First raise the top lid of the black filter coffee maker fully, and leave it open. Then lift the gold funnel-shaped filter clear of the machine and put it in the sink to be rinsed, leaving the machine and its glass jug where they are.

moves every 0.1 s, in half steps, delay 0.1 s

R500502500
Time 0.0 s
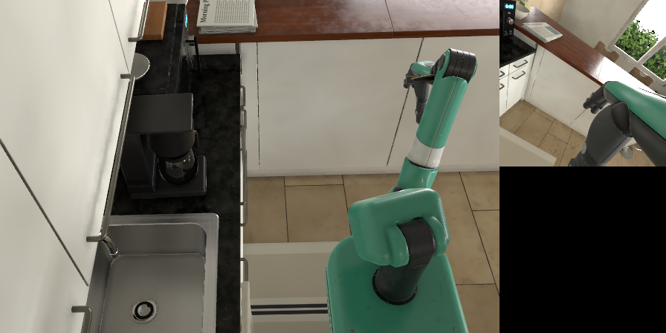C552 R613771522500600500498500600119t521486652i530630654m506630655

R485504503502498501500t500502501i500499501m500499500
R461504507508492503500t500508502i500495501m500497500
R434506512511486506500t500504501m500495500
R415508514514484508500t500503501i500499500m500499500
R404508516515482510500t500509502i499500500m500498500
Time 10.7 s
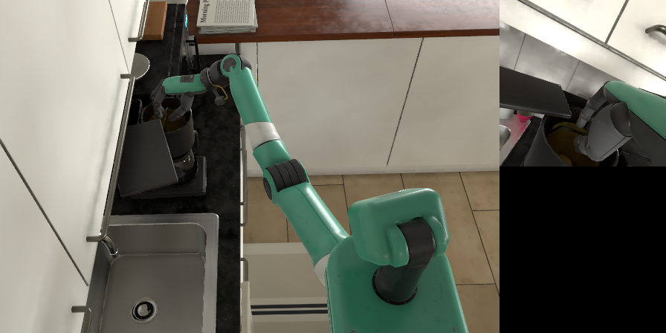C552 R432788527457590491410458515016t521540653i530576655m506577654

Rt500505500i500494500m500494500
Rt500504500i500495500m500494500
Rt500505500i500494500m500494500
Rt500502499i500497499m500499499
Rt500508497i499495497m500498498
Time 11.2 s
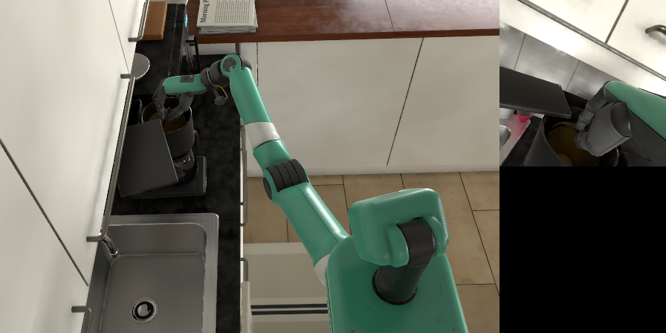C552 R432788527457590491410458515003t522545654i530569655m506569655

Rt501513495i499492496m500497497
Rt501514495m500496498
Ri500491497
hold
hold
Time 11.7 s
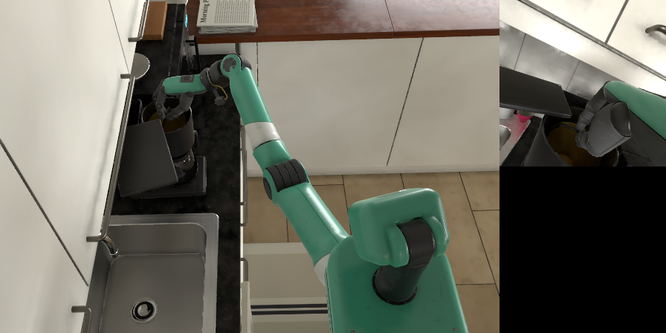C552 R432788527457590491410458515001t522547653i530568654m505569654

R504496498508498503500
R508492493517498508500
R509488492525496510500
R509486489530494511500
R507480488531490506500
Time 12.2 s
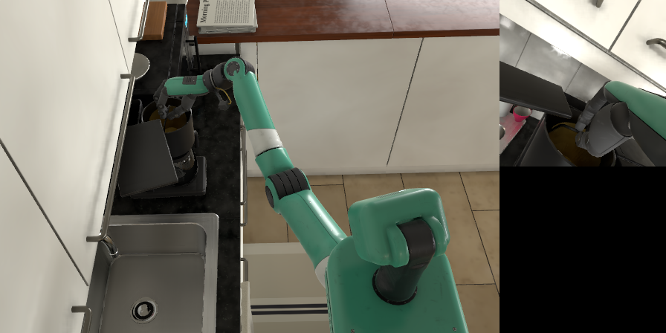C552 R433786527453588501412453508001t521547653i530568654m505569654

R504478488528486500500
R497476490521484489500
R493476489517484478500
R493480487519488476500
R494486482523490480500
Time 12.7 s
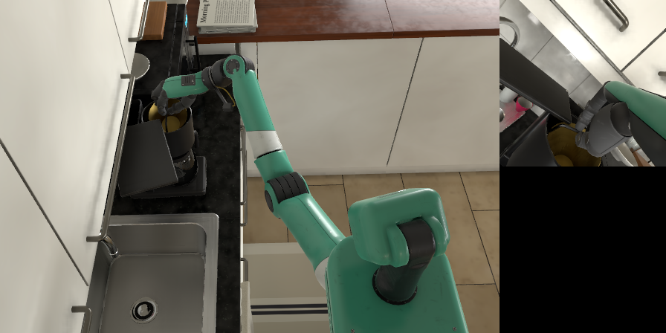C552 R434779525456588516411458485001t521547653i530568654m505569654

R495492478530492485500
R496496476533494490500
R496500476532496492500
R496500476532496492500
R497502478533496493500
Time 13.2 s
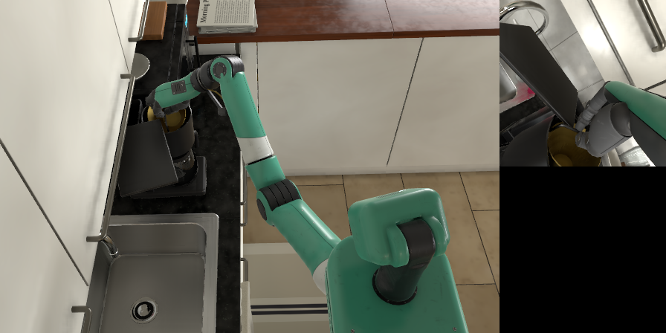C552 R433777520465586538408476471001t521547653i530568654m505569654

R498504480535496494500
R498504483535498494500
R497504485534500496500
R497504488535500497500
R500504490534500499500
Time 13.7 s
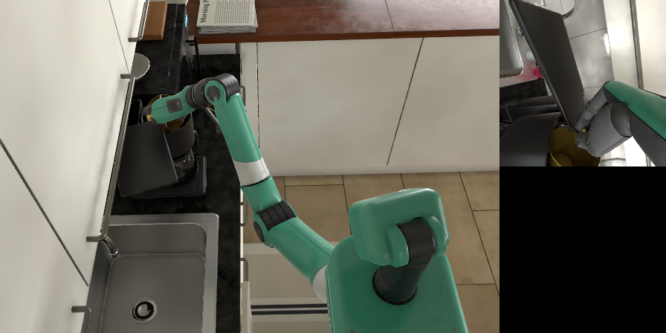C552 R432776516468570563408491463001t521547653i530568654m505569654

R502506491534502502500
R502506491535502504500
R503504492533502506500
R504502495531502509500
R502500497524502511500
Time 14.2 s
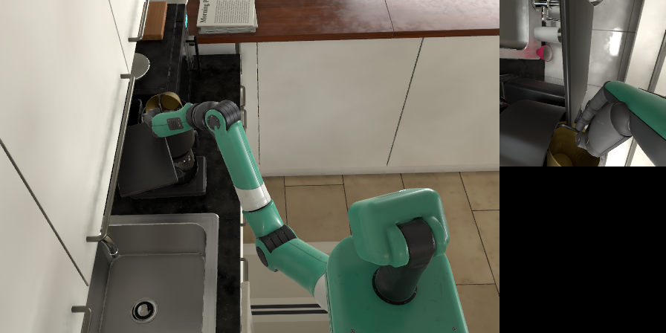C552 R433776514468545583407501463001t521547653i530568654m505569654

R503496500514504511500
hold
R500500500503500502500
hold
hold
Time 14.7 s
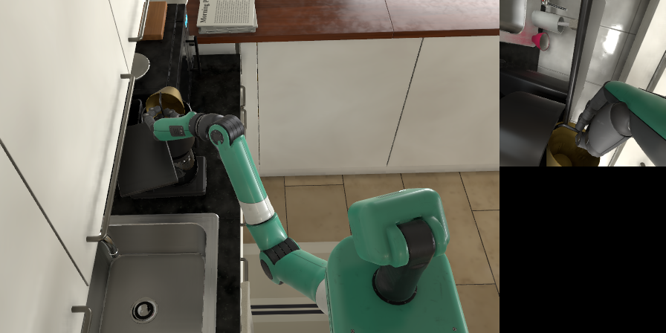C552 R433774514466532588406499465001t521547653i530568654m505569654

R502500504504502508500
R503496510506504515500
R506488515502502514500
R510480520496502512500
R517470521483500512500
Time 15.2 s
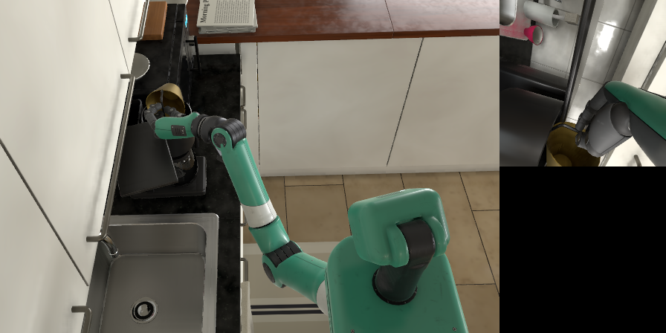C552 R434772516465528590406492466001t522547653i530568654m505569654

R526462518471498510500
R533456513467498507500
R536458506463498504500
R549470496463500501500
R566480484464502500500
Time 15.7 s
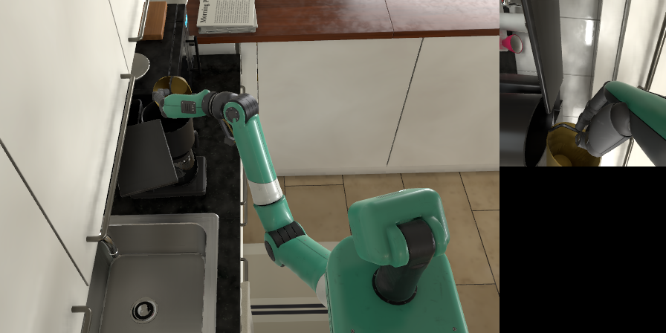C552 R441763520462547580408476470001t522547653i530568654m505569654

R576494471463502501500
R579508458462500503500
R569526442463498504500
R555540427465498506500
R542552418468498505500
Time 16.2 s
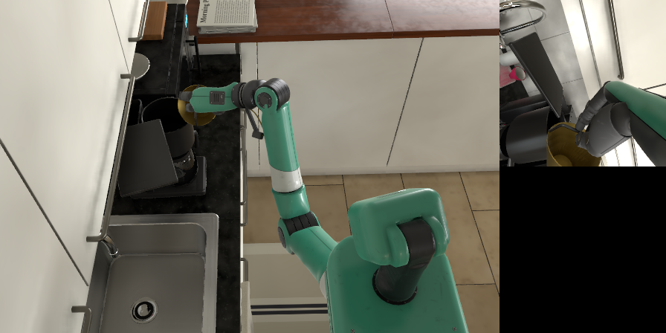C552 R460763509461570560408465480001t521547653i530568654m505569654

R533558416469496506500
R523562416471496508500
R517564417471496508500
R509566418472498506500
R496572421474500507500
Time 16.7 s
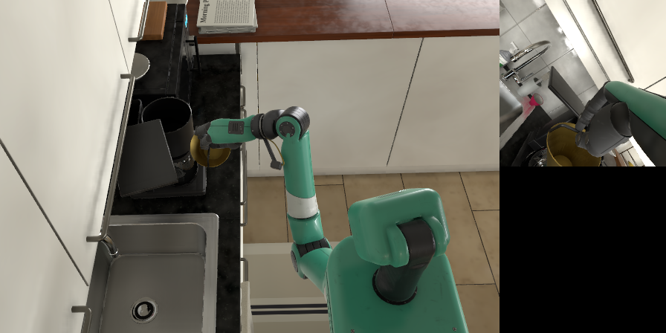C552 R469778486454581538411455489001t521547653i530568654m505569654

R480576425475500506500
R469578432478500503500
R457578441480502502500
R447578448483504502500
R439578454484504500500
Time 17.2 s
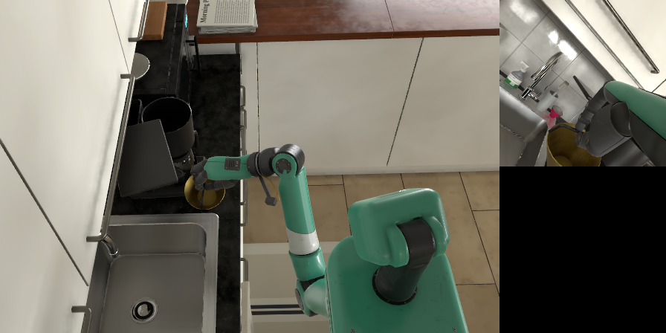C552 R463798466451585520413450501001t521547653i530568654m505569654

R435576459484506500500
R432576464486506502500
R430576465487506500500
R428576469490506500500
R427576473490504500500
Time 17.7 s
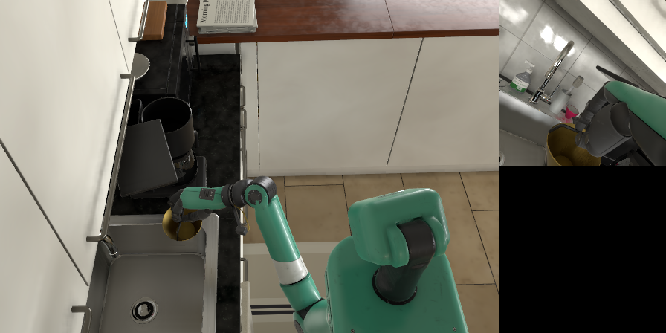C552 R445819454452587510414451513001t521547653i530568654m505569654

R426576477490504500500
R424576483492506501500
R423574488494506501500
R422574492494504501500
R421574496496504499500
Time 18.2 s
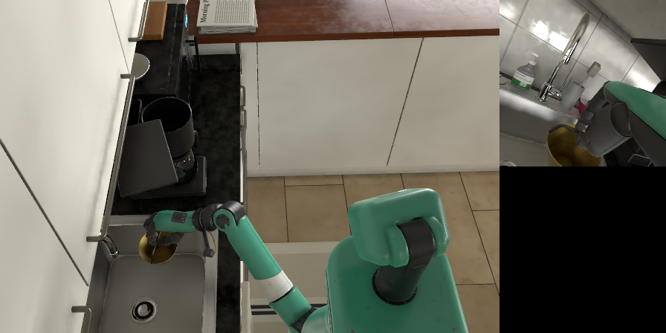C552 R424840448454589504414454521001t521547653i530568654m505569654

R422576499496504499500
R429578500
R439580500497502500500
R453582501
R467582500
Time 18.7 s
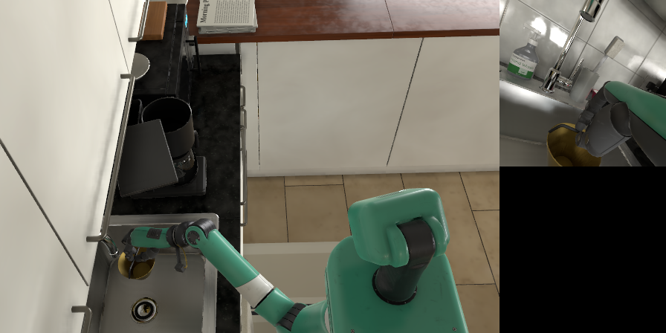C552 R405861447455590501414457525001t521547653i530568654m505569654

R483574502502502501500
R493562502
R499546502
R499532502
R499522502
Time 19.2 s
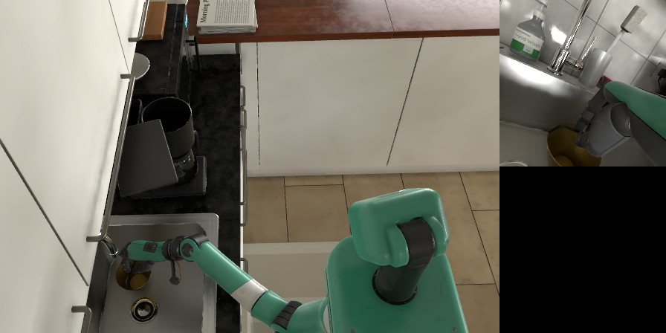C552 R400879446455589501414457526001t521547653i530568654m505569654

R500518500
R500510500
hold
hold
R502504501t501506498i499495498m500497499
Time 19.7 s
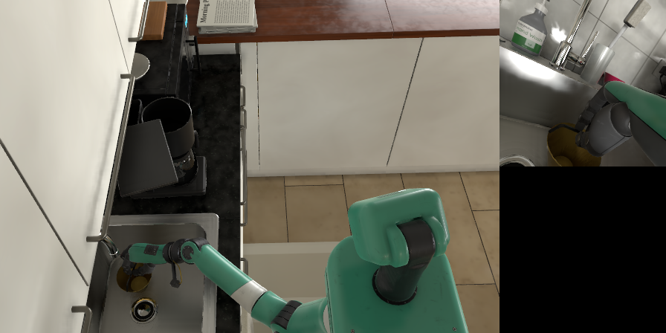C552 R400882447455589501414456526001t521547653i530568654m505569654

Rt499500500i500499500m500499500
R500504500t500499500i500501500m500501500
Rt500499500i500502500m500502500
Rt500498500i500502500m500503500
Rt500498500i500503500m500503500
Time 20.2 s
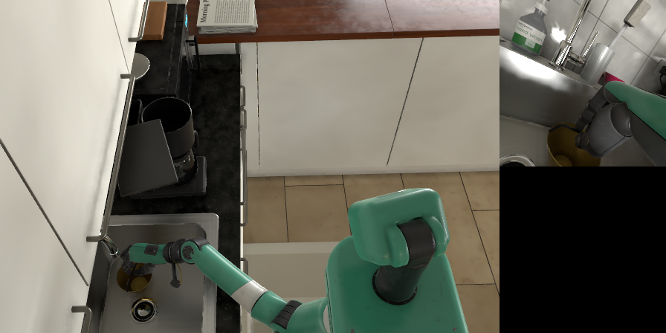C552 R400883447455589501414456526005t521545653i530570655m505571655

Rt500492500i500510500m500509500
hold
hold
Rm501502500
hold
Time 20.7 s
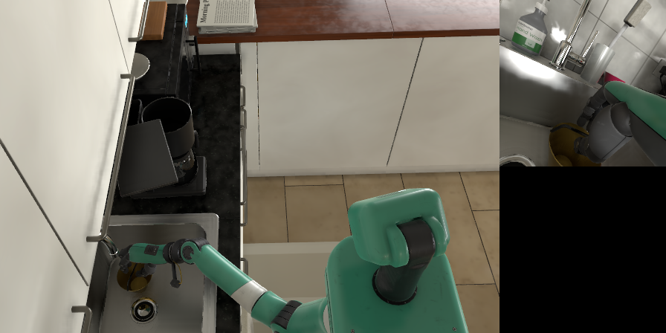C552 R400883447455589501414456526023t521537653i530580655m506580655

Rt500499500
R503494500t500497500i500502500m500502500
R504478498
R508462496t500496500i500504500m500504500
R512450497
R518446496500502503500t501496500i500504500m500504500
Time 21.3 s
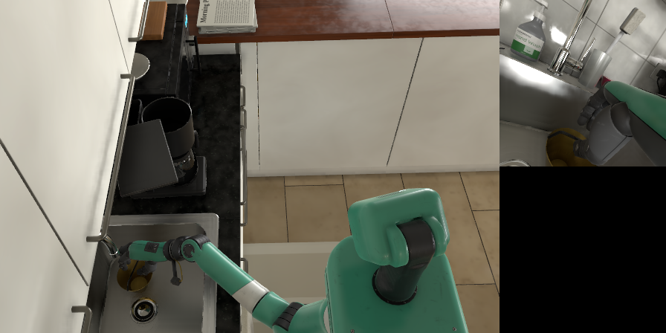C552 R401876446455589502414456526030t521533653i530583655m506583655

R522446495502502504500m500502500
R529442490505504504500t500495500i500505500m500504500
R537432489507506508500t500495500i500505500m500505500
R545426485507508511500t500495501i500505500m500505500
R551422484509508512500t500494501i500505500m500506500
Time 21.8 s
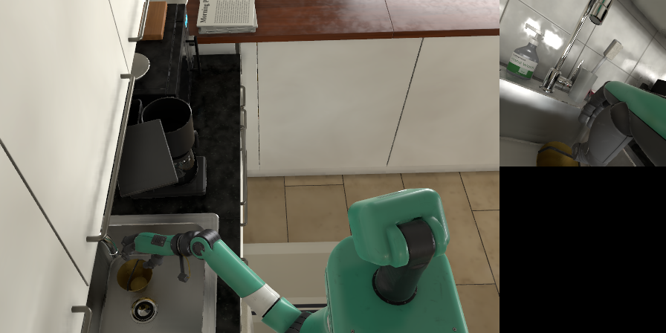C552 R409858444450587507418450528042t521527653i530590655m506589655

R552420482511508511500t500496500m500504500
R551420484511508511500t500494500i500506500m500506500
R551420484510508513500t500497500i500503500m500503500
R551420484510508513500t500493500i500507500m500507500
R547430486510508510500t500497500i500503500m500503500
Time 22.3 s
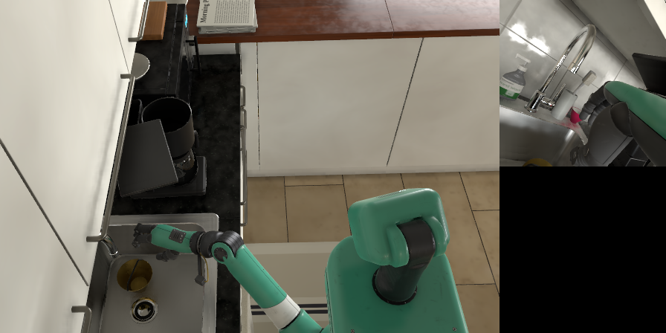C552 R423835440442579520427438529057t521520654i530596655m506597655

R537444489508508509500t500494500i500506500m500506500
R523464493
hold
R500500500
R500502500502500501500
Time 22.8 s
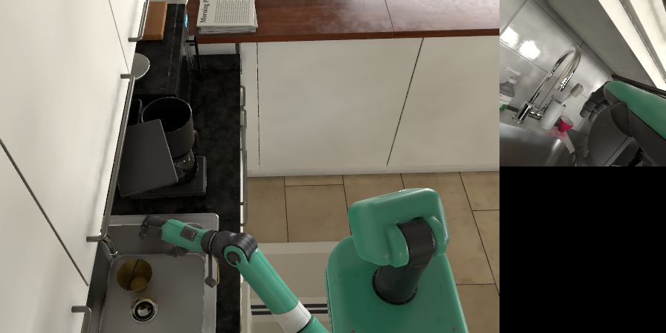C552 R430824438439575526431434529070t521513654i530603655m506603655

R500502500
hold
hold
hold
hold
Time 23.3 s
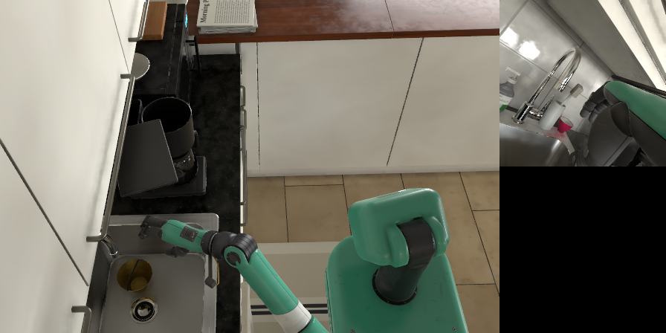C552 R430824438438574526432433529070t521513654i530603655m506604655

hold
hold
hold
hold
hold
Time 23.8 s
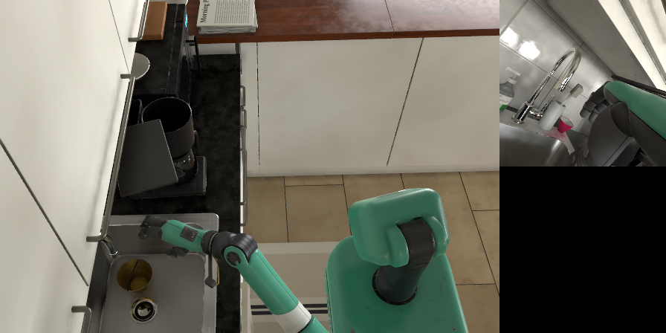C552 R430824438438574526432433529070t521513654i530603655m506604655

done
